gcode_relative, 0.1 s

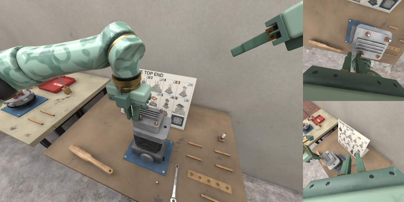R 491 -231 473, 60 40 -70, 57 -82 2, 15. L 424 62 286, 0 1 -100, -33 -94 -1, 14. Base. Head 0 41. Camera 179 2 568, 75 0 -66, 0 -100 0

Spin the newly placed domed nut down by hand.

T2 G91 G1 X-2.5 Y3.9 Z0.0 A0.0 B0.0 C0.0 S15.2
M100 (base) 0.1 0.0 -0.1
